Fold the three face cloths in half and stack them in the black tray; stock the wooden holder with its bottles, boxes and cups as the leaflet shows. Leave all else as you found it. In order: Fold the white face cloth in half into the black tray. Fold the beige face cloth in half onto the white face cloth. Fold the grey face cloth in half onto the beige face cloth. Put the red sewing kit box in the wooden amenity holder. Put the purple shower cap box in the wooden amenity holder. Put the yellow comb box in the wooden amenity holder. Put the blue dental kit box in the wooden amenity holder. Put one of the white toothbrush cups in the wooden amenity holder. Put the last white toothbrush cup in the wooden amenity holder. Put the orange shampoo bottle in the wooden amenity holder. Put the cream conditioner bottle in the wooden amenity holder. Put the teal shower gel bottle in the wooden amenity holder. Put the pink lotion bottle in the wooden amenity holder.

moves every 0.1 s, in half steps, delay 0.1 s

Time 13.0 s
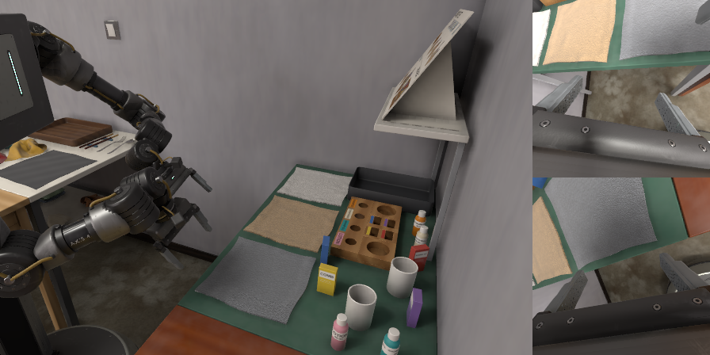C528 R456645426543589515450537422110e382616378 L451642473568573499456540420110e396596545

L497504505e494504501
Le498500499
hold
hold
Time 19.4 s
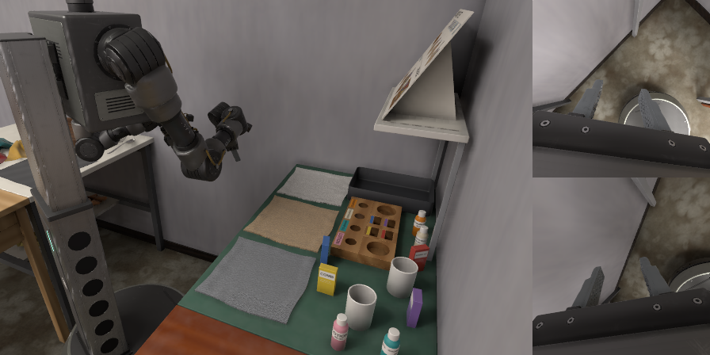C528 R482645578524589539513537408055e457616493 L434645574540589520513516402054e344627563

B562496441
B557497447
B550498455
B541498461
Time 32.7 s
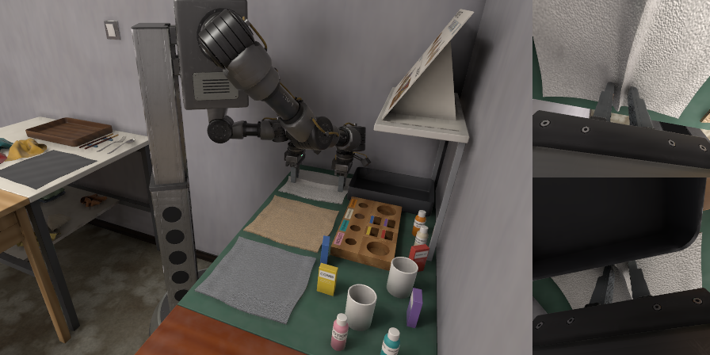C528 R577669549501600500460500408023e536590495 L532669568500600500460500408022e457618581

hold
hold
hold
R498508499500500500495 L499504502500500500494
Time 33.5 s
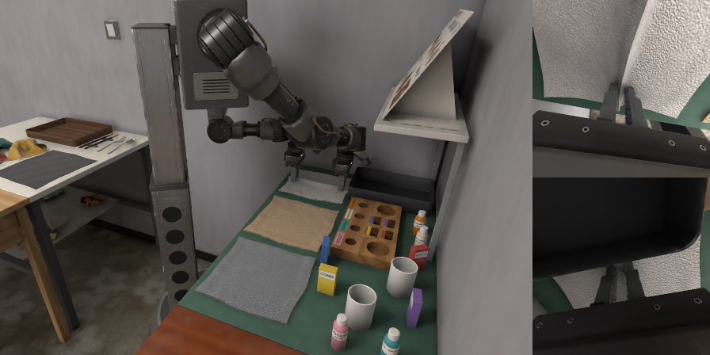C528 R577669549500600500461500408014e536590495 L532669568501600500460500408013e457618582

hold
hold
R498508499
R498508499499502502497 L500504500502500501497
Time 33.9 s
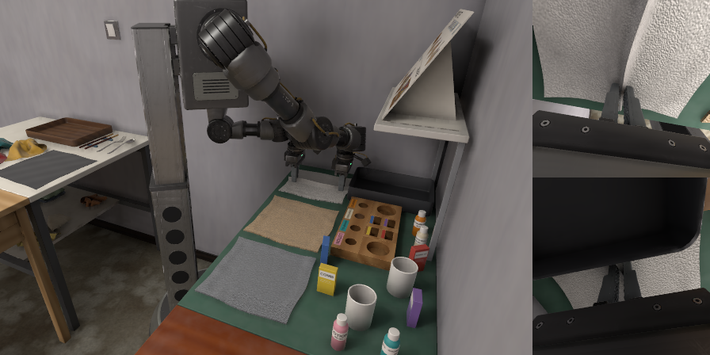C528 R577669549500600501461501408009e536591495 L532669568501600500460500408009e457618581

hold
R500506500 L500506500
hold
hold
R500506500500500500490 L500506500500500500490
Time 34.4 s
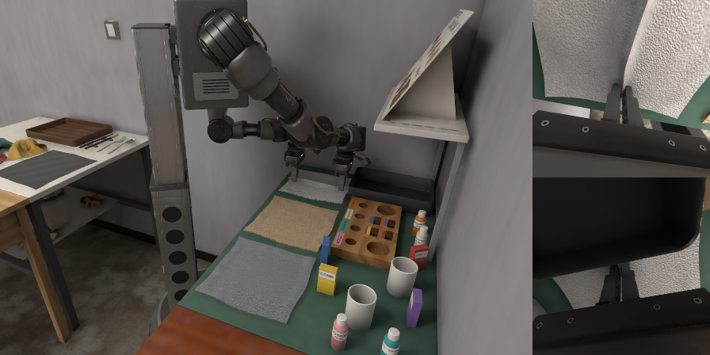C528 R577669549500600500460500408004e536590495 L532669568501600501460501408004e457618582

hold
hold
hold
hold
L500504500
hold
L500506500
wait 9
R500496500502500494500 L499494502499500494500
R497486500504500488500 L497484500500500490500
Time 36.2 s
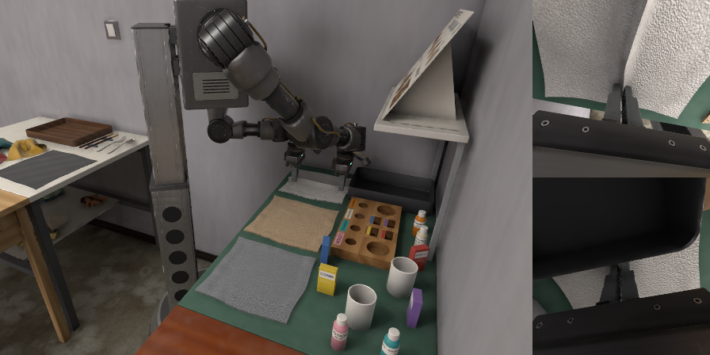C528 R577669549500600500460500408004e536591494 L532669568501600500460501408004e456618582

R497476500506500485500 L497476500500500486500
R497472498507500483500 L497472500500500486500
R498472499507500483500 L500472500500500486500
R500472497506500485500 L500472500500500486500
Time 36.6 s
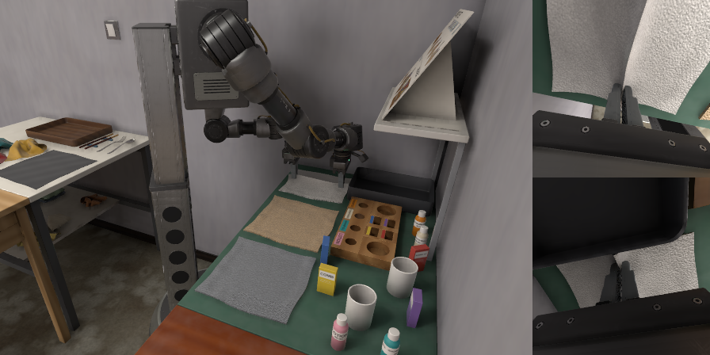C528 R577664549512599504461509408004e531598488 L532664568511599500460504408004e452618585

R503472500506502485500 L502472501501500484500
R503472500506502485500 L503472500501500484500
R503470500507500483500 L503470500500500486500
R504470498506500485500 L504468501500500486500
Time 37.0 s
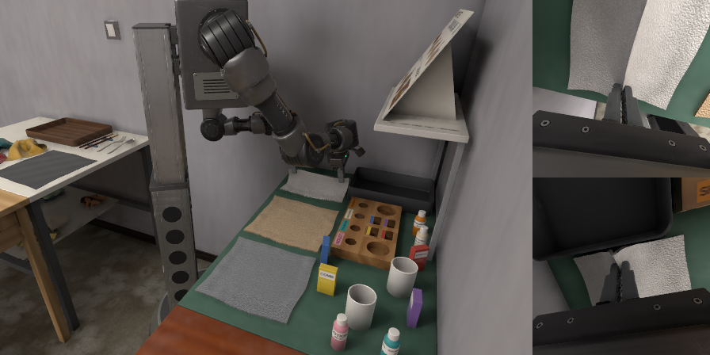C528 R577658549522597508461516409004e528601483 L532658568521598501461510408004e449618591

R505470496506500485500 L506468499500500486500
R507468497506500485500 L506468499502500487500
R507468497506500485500 L507468500502500487500
R508468499506500485500e511498474 L510468500500500486500
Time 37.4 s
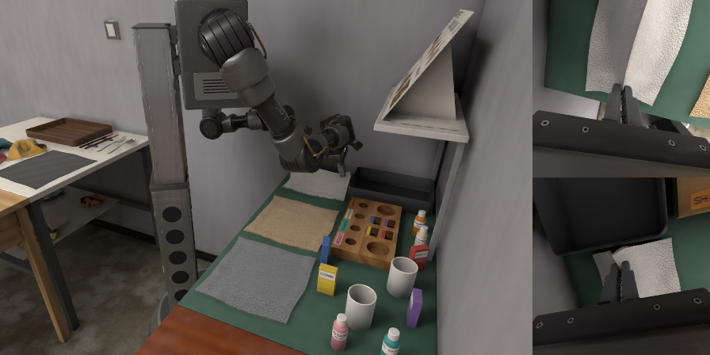C528 R578651549533594512464524410004e527603478 L533651568531595502463514408004e449618597

R510468497506500485500e515494472 L510468500500500486500
R511468495506500485500 L510468497500500486500
R512470496506500485500 L511470498502500487500
R514470498506500485500 L511470498502500487500
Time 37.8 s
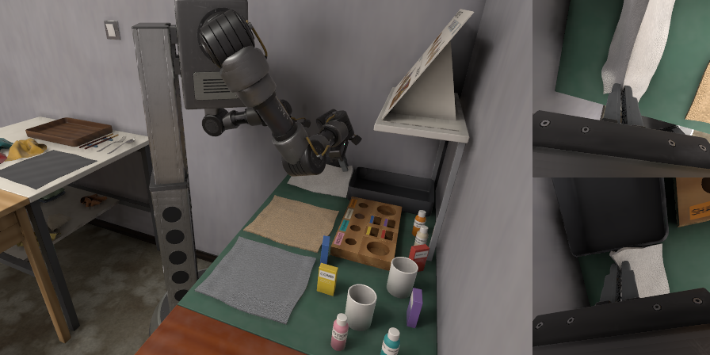C528 R580644548544589516467532411004e530602472 L536644567541591502464518408004e452616605

R515472496505500486500 L513472499501500488500
R515474496504500488500 L514474498500502490500
R521476495502500490500 L517474497501500491500
R527474497504500491500 L521474498501500491500
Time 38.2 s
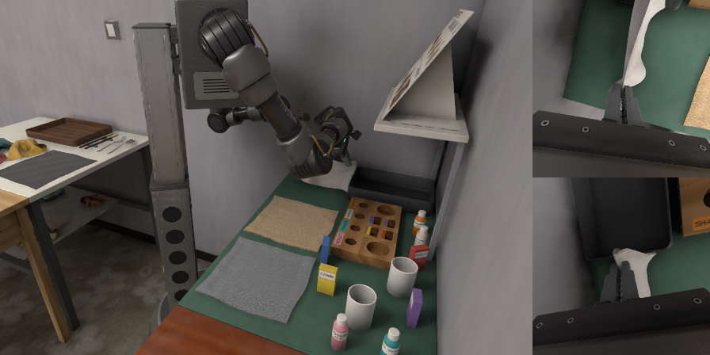C528 R583639548551584518470537412004e533600468 L539638567548588502466521409004e456615610

R531476497504500491500 L528476498501500491500
R535476495502500490500 L531478497501500491500
R537478496502500490500 L536478498501500491500
R539478496504500491500 L537478499501500491500
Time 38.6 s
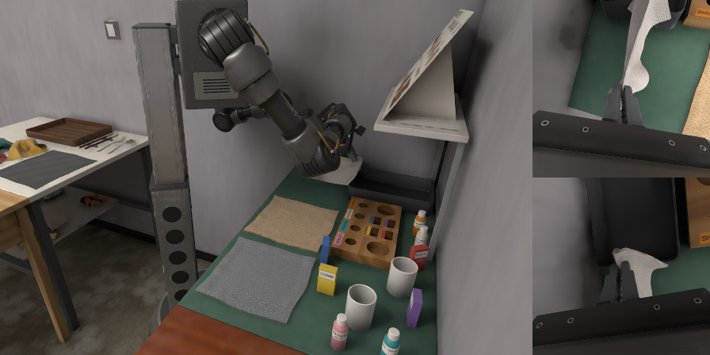C528 R588634547555581520472541413004e539596465 L544634567553585503467524409004e463614611

R542480495504500491500 L538478498500500490500
R542480495504500491500e541464480 L536480498501500491500
R529488496503500492500e532472486 L524488500501500496500
hold
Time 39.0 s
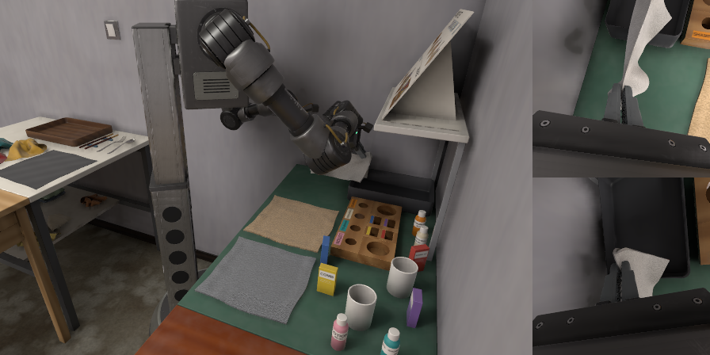C528 R596630547560577522475545414004e545591462 L552630566558581503468526409004e470613613

hold
hold
hold
R504500498
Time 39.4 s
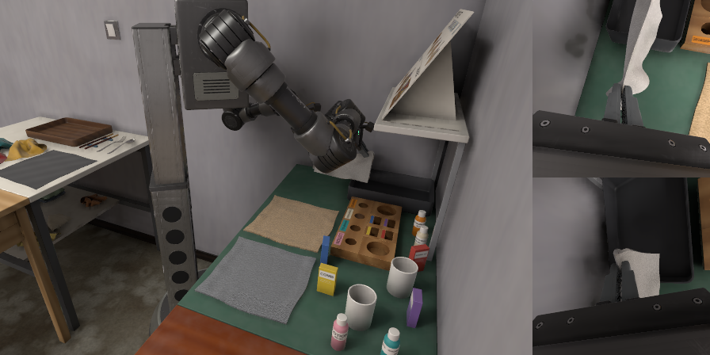C528 R596630547560576523476545414004e545591462 L552630566558581503468526409004e470613612

hold
hold
hold
hold
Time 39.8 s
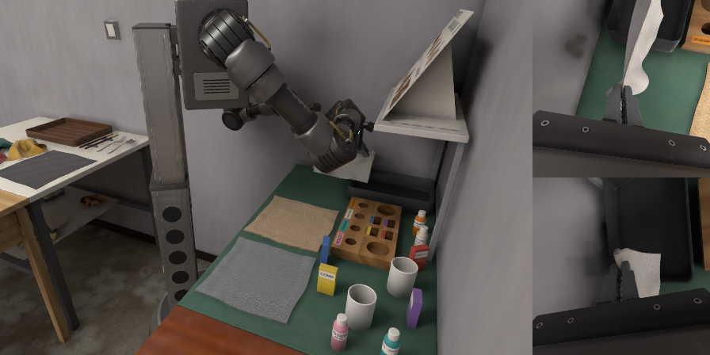C528 R596630547560576523476545414004e545591462 L553630566558581503468526409004e470613612

hold
hold
hold
hold
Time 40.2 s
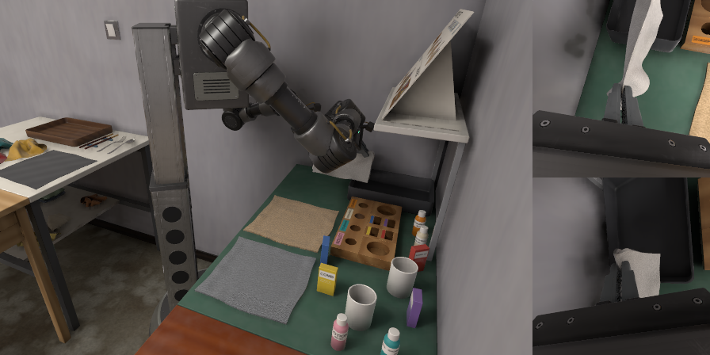C528 R596630547560576523476545414004e545591462 L553630566558581503468526409004e470613612

hold
hold
hold
hold
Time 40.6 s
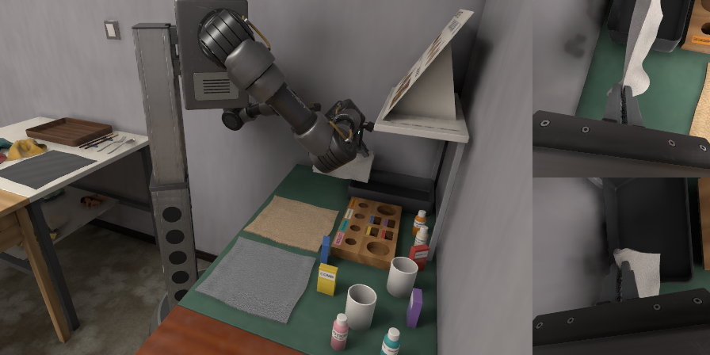C528 R596630547560576523476545414004e545591462 L553630566558581503468526409004e470613612

hold
hold
hold
hold
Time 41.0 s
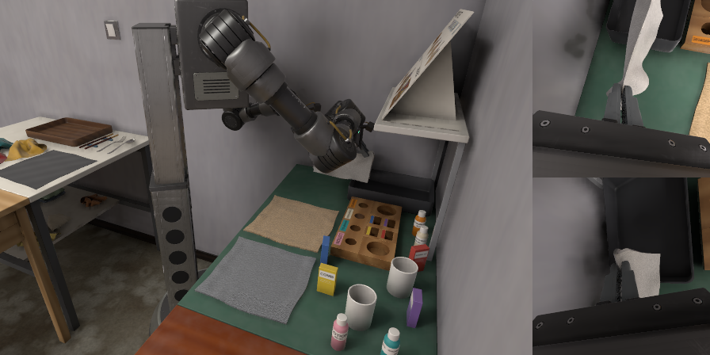C528 R596630547560576523476545414004e545591462 L553630566558581503468526409004e470613612

L498498499e497506493
Re497516505 Le494518481
R501498498e490530510 L497498500e489532470
Re487542515 Le488540462
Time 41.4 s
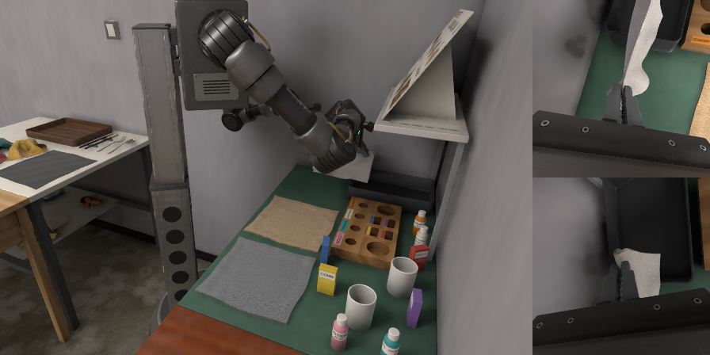C528 R596630547560576523476545414004e544594463 L553630566558582503468526409004e468617609

R503498500e485550521 Le493544458
Re482554526 Le497546459
Re478556531 Le503546461
Re477554533 Le505542465
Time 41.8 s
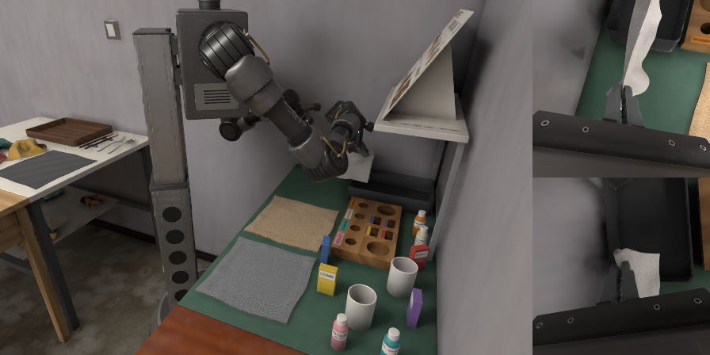C528 R596630547560576523476545414004e540605468 L553630566558581503468526409004e467626600

Re480546532 Le508536471
R501500498e484536526 L499500502e507528480
R502502497498502499500e490524518 Le506520487
Re497512508
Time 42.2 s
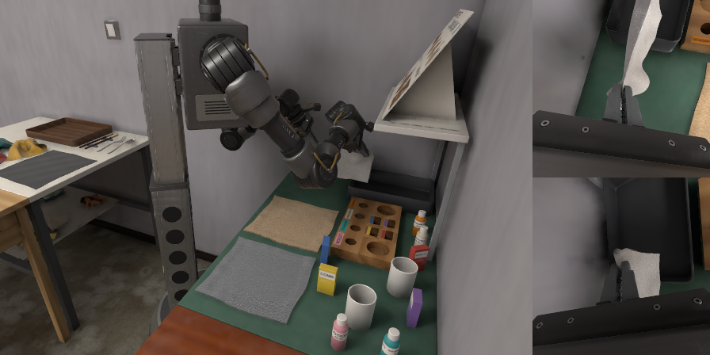C528 R596630547560576523476545414004e536614474 L553630566558581503468526409004e469632595

hold
hold
hold
R503500500 L497500500
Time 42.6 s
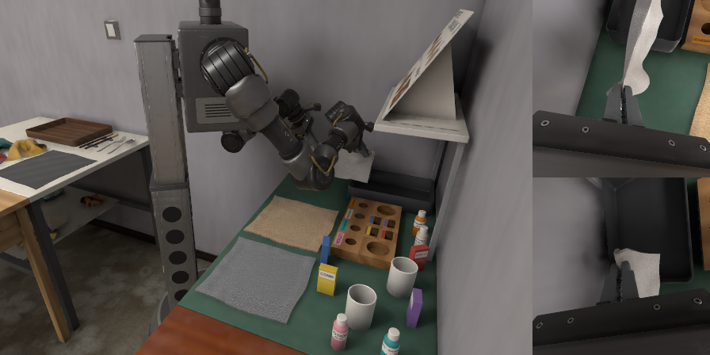C528 R596630546561576522475545414004e535614475 L553630566558581503468526409004e469633595

hold
hold
hold
hold
